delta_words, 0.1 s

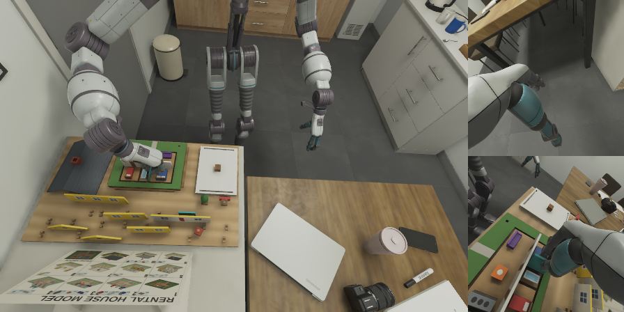R -263 811 417, -18 98 1, 98 18 -3, 0, tips 21 48 153, 33 68 155, 9 68 154. L 512 1040 778, -12 99 12, -23 -15 96, 119, tips 22 14 152, 30 -130 154, 6 -130 154. Base. Camera 1661, 7 85 52, 100 -8 0

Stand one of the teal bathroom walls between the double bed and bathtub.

R left 4 down 2 away 2 tipaway 0t503527489i497486494m499488494 L right 0 B500500500
